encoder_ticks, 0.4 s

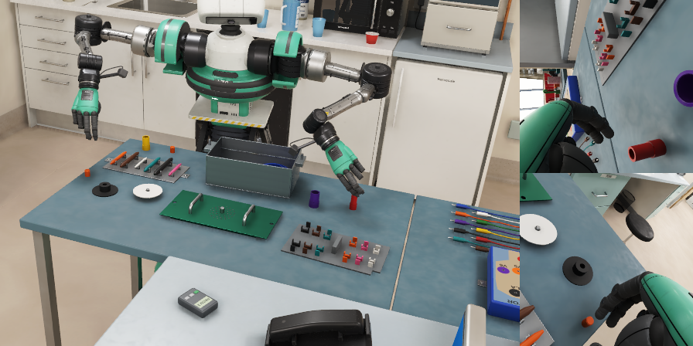R joints 45 97 -38 125 83 -52 20, 449 -330 972, -1 1 -100, 97 26 0, 25, tips 15 27 125, 24 67 126, 6 66 125, -10 40 66, -21 39 60. L joints 89 80 -93 115 32 -87 41, 469 484 927, -21 63 -74, -96 -28 4, 49, tips 15 -16 125, 23 -79 126, 6 -82 125, -10 -40 66, -21 -39 60. Torso joints 237. Base. Camera 2094 465 1750, -88 -14 -45, -19 98 6
2562,3154,1619,3471,2995,1462,2276,25,15,27,125,24,67,126,6,66,125,-10,40,66,-21,39,60,3064,2963,995,3355,2417,1056,2520,49,15,-16,125,23,-79,126,6,-82,125,-10,-40,66,-21,-39,60,237,0,0,2048

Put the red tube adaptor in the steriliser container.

2562,3154,1619,3471,2994,1462,2276,25,15,26,125,24,68,126,6,66,125,-10,40,66,-21,39,60,3064,3064,1016,3386,2503,1252,2345,36,15,-21,125,23,-71,126,6,-73,125,-10,-40,66,-22,-39,59,237,0,0,2048
